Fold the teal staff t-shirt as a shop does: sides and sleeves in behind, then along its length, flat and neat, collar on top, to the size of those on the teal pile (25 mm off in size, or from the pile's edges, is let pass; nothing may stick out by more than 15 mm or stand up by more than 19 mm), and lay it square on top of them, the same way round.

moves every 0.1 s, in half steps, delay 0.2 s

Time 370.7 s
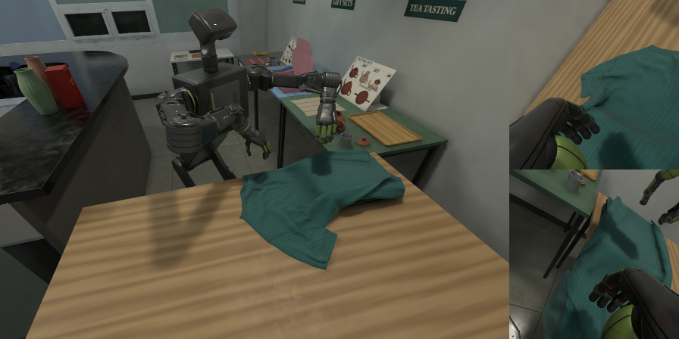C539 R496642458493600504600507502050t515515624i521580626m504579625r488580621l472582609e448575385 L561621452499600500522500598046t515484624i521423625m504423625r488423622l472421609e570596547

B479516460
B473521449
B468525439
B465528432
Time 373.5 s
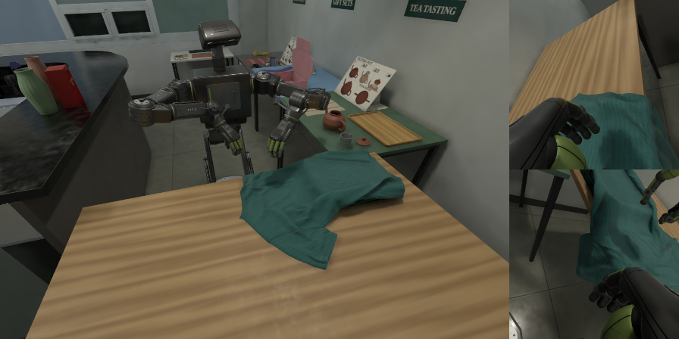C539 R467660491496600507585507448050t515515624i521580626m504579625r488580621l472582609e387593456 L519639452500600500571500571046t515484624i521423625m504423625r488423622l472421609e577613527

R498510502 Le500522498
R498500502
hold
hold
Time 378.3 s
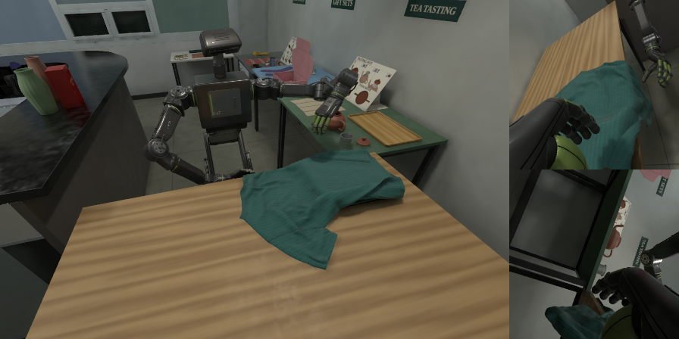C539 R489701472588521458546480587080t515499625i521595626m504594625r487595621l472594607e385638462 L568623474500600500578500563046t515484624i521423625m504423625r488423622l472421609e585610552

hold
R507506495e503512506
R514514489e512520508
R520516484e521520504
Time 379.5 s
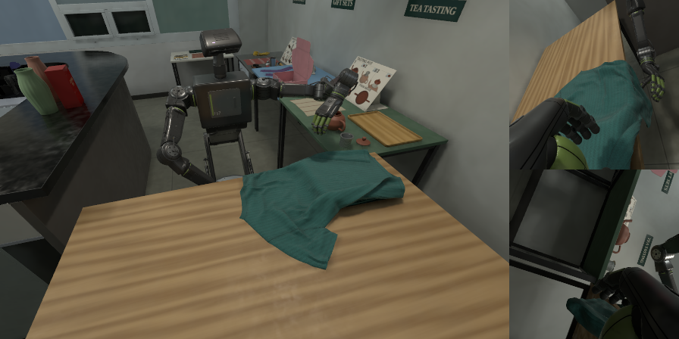C539 R503708464588521458546480586080t515499625i521595626m504594625r487595621l472594607e399644464 L568623474500600500578500563046t515484624i521423625m504423625r488423622l472421609e585610552

R525500493
R514498498
hold
R498498500
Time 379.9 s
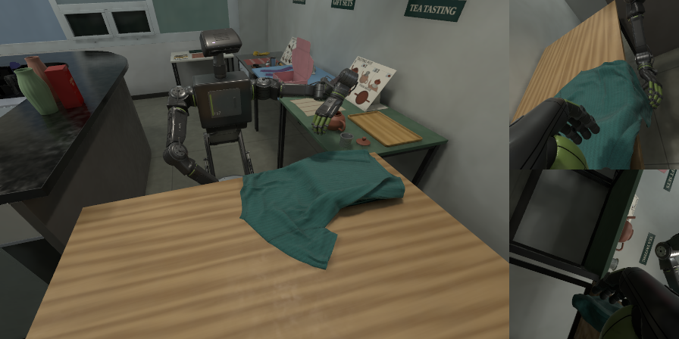C539 R508708462588521458546480586080t515499625i521595626m504594625r487595621l472594607e404645465 L568623474500600500578500563046t515484624i521423625m504423625r488423622l472421609e585610552

hold
Rt500504500i500496500m500495500r500495500l500492502
R501498504l500489502
R501498508t500504500i500496500m500495500r500495500
Rt500504500i500496500m500495500r500495500l500494500
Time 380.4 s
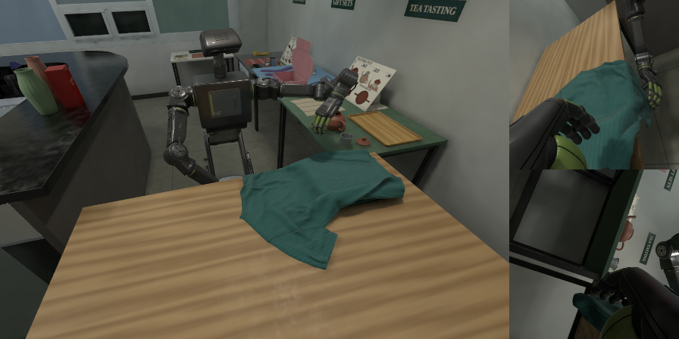C539 R508708462588521458546480586076t515501625i521592626m504592625r488592621l472589609e404645465 L568623474500600500578500563046t515484624i521423625m504423625r488423622l472421609e585610552

Rt500504500i500496500m500495500r500495500l500495500
Rt500504500i500496500m500495500r500495500l500495500
Rt500504500i500496500m500495500r500495500l500495500
Rt500504500i500496500m500495500r500495500l500495500
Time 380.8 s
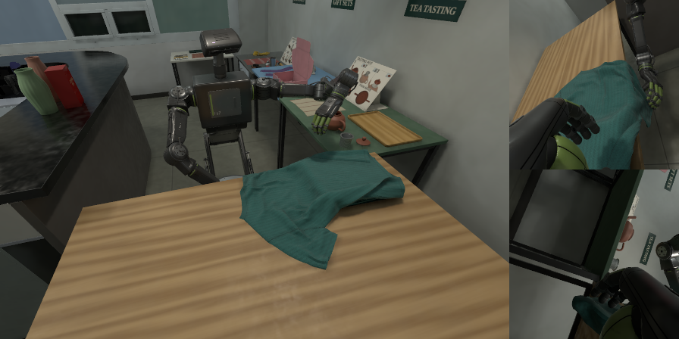C539 R509708463588521458546480586065t515506625i521587626m504585625r488586621l472580609e404645465 L568623474500600500578500563046t515484624i521423625m504423625r488423622l472421609e585610552

Rt500504500i500496500m500495500r500495500l500495500
Rt500504500i500496500m500495500r500495500l500495500
Rt500504500i500495500m500495500r500495500l500495500
Rt500504500i500495500m500495500r500495500l500495500
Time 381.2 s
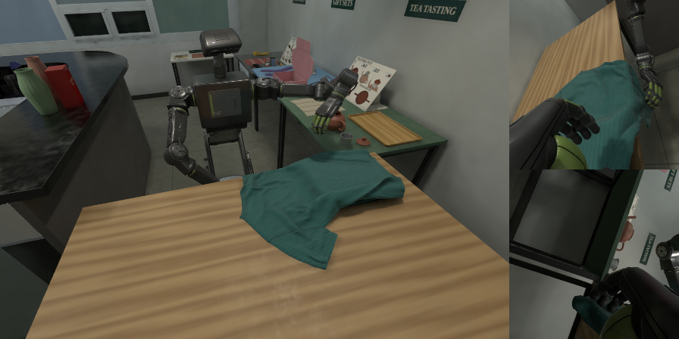C539 R509708463588521458546480586055t515510625i521582626m504579625r488579621l472573609e404645465 L568623474500600500578500563046t515484624i521423625m504423625r488423622l472421609e585610552

Rt500505500i500495500m500495500r500495500l500495500
Rt500505500i500494500m500495500r500495500l500495500
Rt500505500i500494500m500495500r500495500l500495500
Rt500505500i500494500m500495500r500495500l500495500
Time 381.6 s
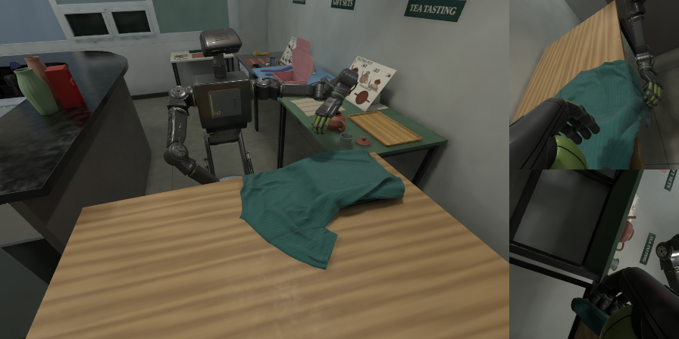C539 R509708463588521458546480586044t515516625i521576626m504573625r488573622l472567609e404645465 L568623474500600500578500563046t515484624i521423625m504423625r488423622l472421609e585610552

Rt500506500i500494500m500495500r500495500l500495500
Rt500506500i500494500m500495500r500495500l500495500
Rt500506500i500494500m500495500r500495500l500495500
Rt500506500i500494500m500495500r500495500l501495500
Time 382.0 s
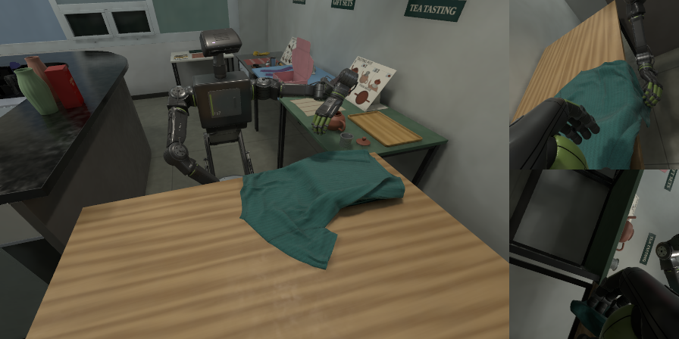C539 R509708463588521458546480586030t515522625i521568626m504566625r488567622l472561609e404645465 L568623474500600500578500563046t515484624i521423625m504423625r488423622l472421609e585610552

Rt500506500i500494500m500495500r500495500l501495500
Rt500506500i500493500m500495500r500495500l500495500
Rt500506500i500493500m500495500r500495500l500495500
Rt500506500i500493500m500495500r500495500l500495500
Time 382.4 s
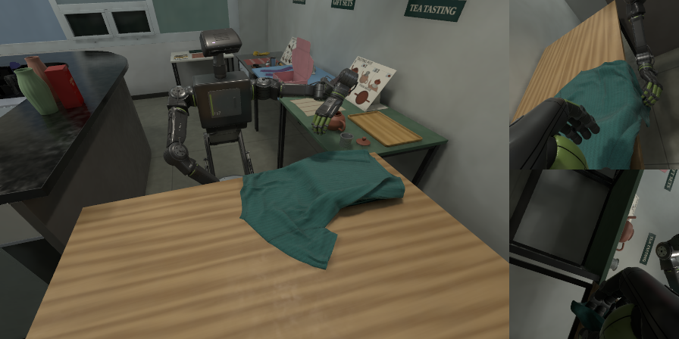C539 R509708463588521458546480586016t515529625i521561626m504560625r488560622l473554609e404645465 L568623474500600500578500563046t515484624i521423625m504423625r488423622l472421609e585610552

Rt500506500i500493500m500495500r500495500
Rt500506500i500493499m500495500r500495500
Rt500506500i500493498m500495500r500495500
Rt500507499m500494499r500495500
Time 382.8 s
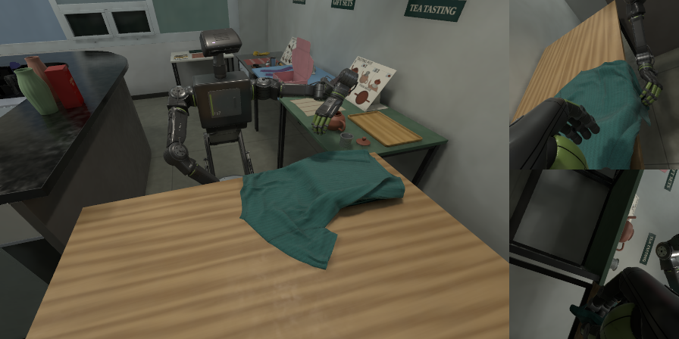C539 R509708463588521458546480586002t515536625i521553626m504554626r488554622l472549609e404645465 L568623474500600500578500563046t515484624i521423625m504423625r488423622l472421609e585610552

Rt500508499m500494499r500495500
Rt500511497i499494498m500497498
Rt501518494i499491497m500495497
Rt502523491i498487495m500493496
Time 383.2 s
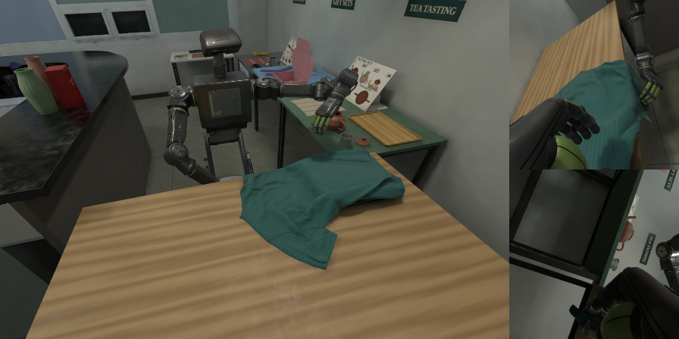C539 R509708463588521458546480586000t515537626i522551626m504551627r487548622l472548609e404645465 L568623474500600500578500563046t515484624i521423625m504423625r488423622l472421609e585610552

hold
hold
Rm501494497
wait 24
R494494513510498498500
R488490526518496497500
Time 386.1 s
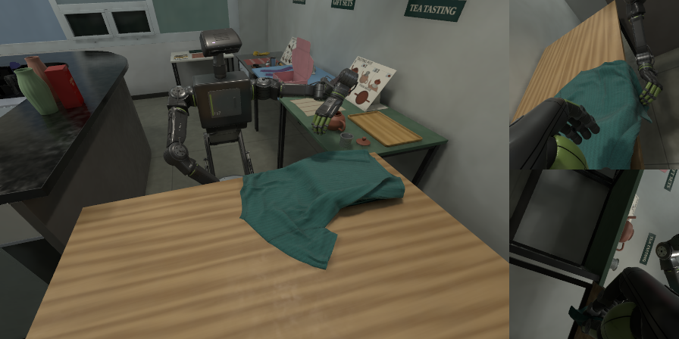C539 R509708463588521458546480586000t515538626i520550626m504551626r488547622l472548609e404645465 L568623474500600500578500563046t515484624i521423625m504423625r488423622l472421609e585610552

R487488531522494496500
R488486533522494498500
R488486533524494498500
R488486533526494497500
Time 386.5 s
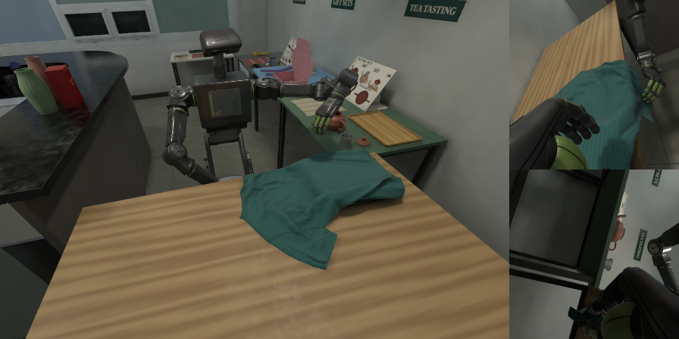C539 R507706469590525464543467584000t515538626i520550626m504551626r488547622l472548609e402645464 L568623474500600500578500563046t515484624i521423625m504423625r488423622l472421609e585610552

R488482533526494497500
R488480533526492495500
R487480531526492495500
R487480529528492497500
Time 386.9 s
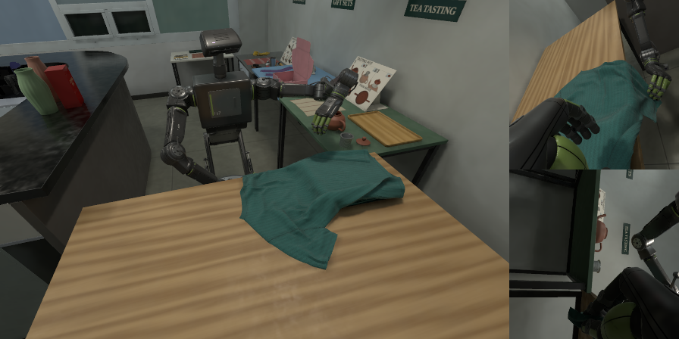C539 R504703476592530473539451578000t515538626i520551626m504551626r488547622l472548609e401644464 L568623474500600500578500563046t515484624i521423625m504423625r488423622l472421609e585610552

R487476529530492497500
R489474528530494497500
R489472528529498501500
R488470526528504507500
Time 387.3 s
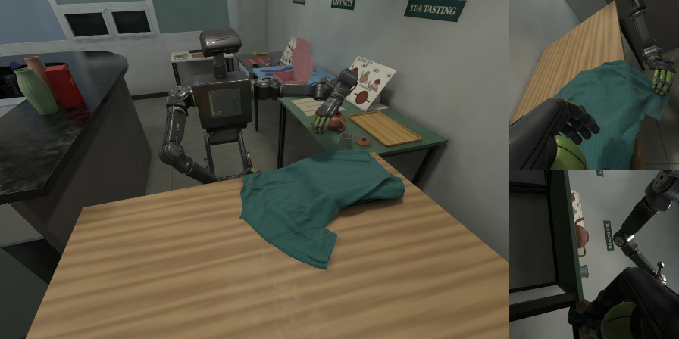C539 R502699483594532486533434568000t515538625i520551626m504550626r488547622l472548609e399643463 L568623474500600500578500563046t515484624i521423625m504423625r488423622l472421609e585610552

R488464526530506511500
R489460528530506511500
R487458527530506511500
R486456525530506511500
